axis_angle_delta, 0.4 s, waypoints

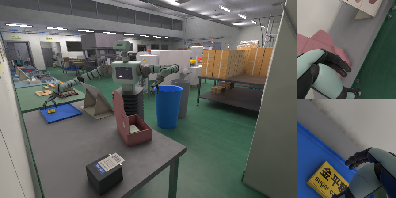R 540 -572 49, 1 -2 -100, 71 -70 2, 72, tips 13 -3 104, 18 81 105, 4 81 105. L 396 397 198, 13 12 -98, -64 76 0, 34, tips 13 -16 104, 18 -63 105, 3 -62 105. Base. Camera 1595 599 545, -93 -20 -31, -21 98 -1

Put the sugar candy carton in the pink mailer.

right position: 0.2 0.0 -3.5; rotation: -0.58 -0.81 -0.02 0.5; gripper: 7.1; thumb: 0.0 0.1 0.0; index: 0.0 0.0 0.0; middle: 0.0 0.0 0.0
left position: -0.1 0.0 0.0; index: 0.0 0.1 0.0; middle: 0.0 0.0 0.0
base: 0.0 0.0 0.0
